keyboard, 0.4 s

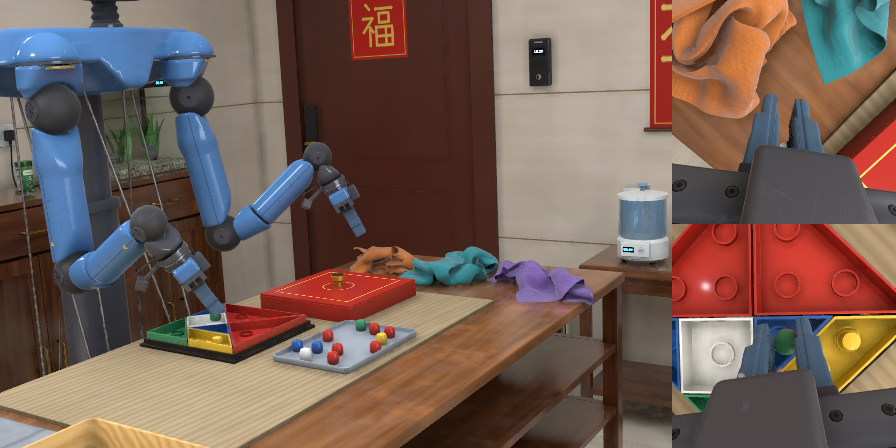R -280 479 1783, 50 85 17, 32 0 -95, 22. L 36 434 2312, 44 90 1, -2 2 -100, 13. Base. Camera 1386, -1 18 98, 100 6 0

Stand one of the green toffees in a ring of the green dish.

R> a70 f4 w1 e1 x22
